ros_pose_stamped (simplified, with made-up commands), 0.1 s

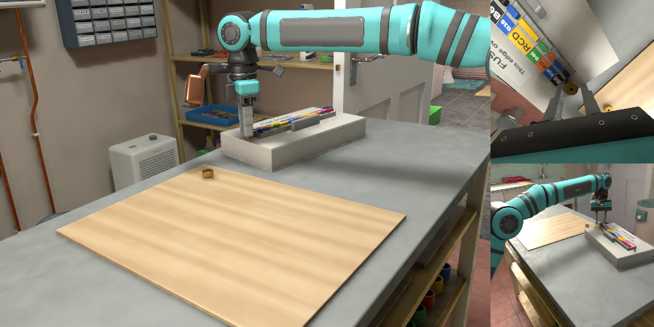R 936 224 83, -1 0 -100, -84 54 1, 32. Base. Camera 236 954 377, 65 -67 -35, -73 -68 -6
pose: {position: {x: 0.9355, y: 0.2238, z: 0.0832}, orientation: {x: 0.479, y: -0.878, z: -0.002, w: 0.002}}
gripper: {position: 0.0324}
base: {forward: 0.0000, left: 0.0000, turn_left: 0.000}

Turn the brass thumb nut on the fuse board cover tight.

pose: {position: {x: 0.9342, y: 0.2212, z: 0.0942}, orientation: {x: 0.485, y: -0.874, z: -0.001, w: 0.001}}
